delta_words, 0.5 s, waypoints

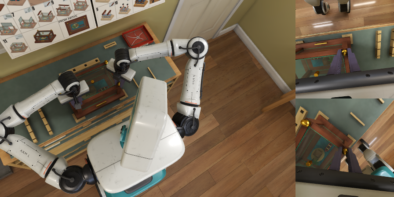R 34 1070 485, 0 100 0, 88 0 -47, 19. L -162 1070 364, 0 100 0, -85 0 -53, 19. Base. Camera 1237, 16 92 35, 99 -17 0

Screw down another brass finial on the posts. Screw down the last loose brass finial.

R up 1 cw 44 close 19 L near 1 cw 45 close 19 B500500500
